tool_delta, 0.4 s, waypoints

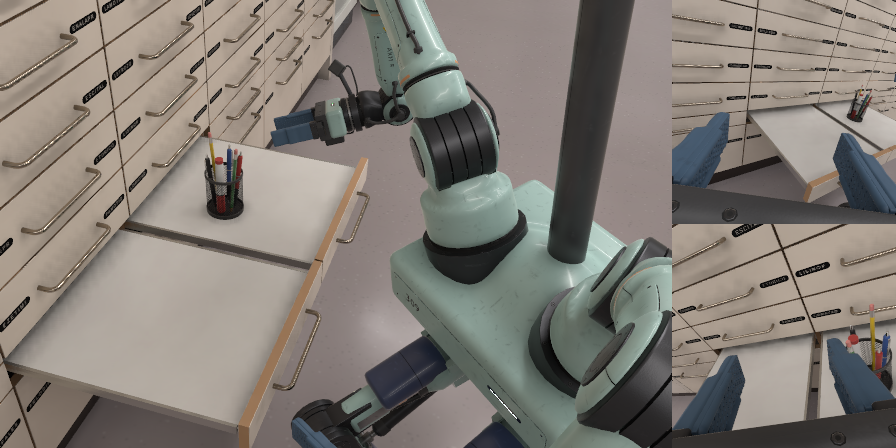R -63 641 1106, -95 29 -6, 0 22 98, 75. L -35 623 401, -66 7 75, 75 1 66, 94. Camera 1306, 4 61 79, 100 -7 0

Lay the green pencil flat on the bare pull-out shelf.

R506545517484468478481
